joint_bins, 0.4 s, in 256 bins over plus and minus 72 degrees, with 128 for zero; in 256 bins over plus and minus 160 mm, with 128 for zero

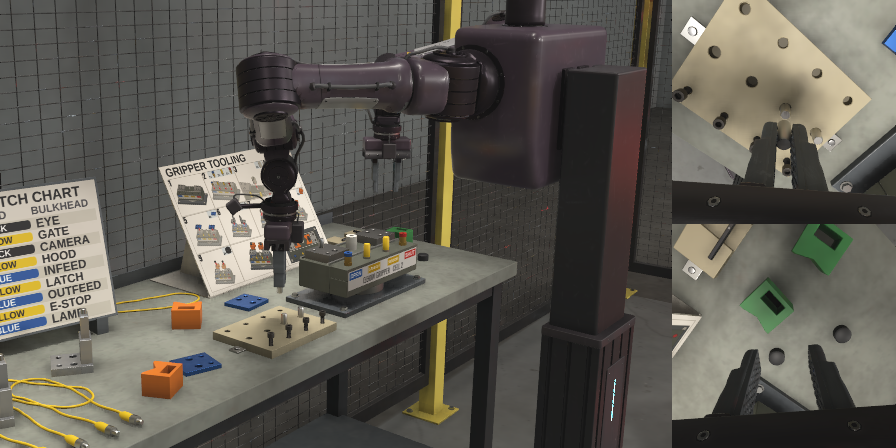R joints 104 42 -122 82 -70 14 -6, 550 -290 162, 0 0 -100, -70 -71 0, 38. L joints 95 60 -118 114 -67 -7 -3, 402 268 95, 0 0 -100, 58 -81 0, 11. Torso joints 848. Base. Camera -737 1559 657, 59 -76 -25, -79 -62 1

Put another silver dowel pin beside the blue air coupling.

128 128 128 128 128 128 128 89 133 103 134 129 123 136 124 0 128 128 128 128
